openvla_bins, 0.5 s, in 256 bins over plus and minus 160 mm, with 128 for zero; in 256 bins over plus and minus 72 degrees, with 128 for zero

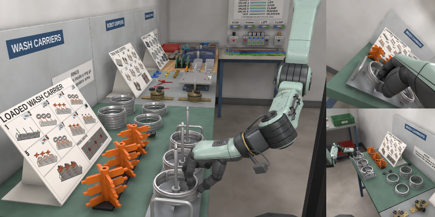R 91 209 808, -27 86 44, -90 -38 20, 3, tips 19 43 148, 30 65 150, 9 66 149, -13 52 67. Base. Camera 543, -2 -94 -35

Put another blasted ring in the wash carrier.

128 135 131 128 128 128 0 128 128 128 128 128 128 128 127 128 128 128 128 128 128 128
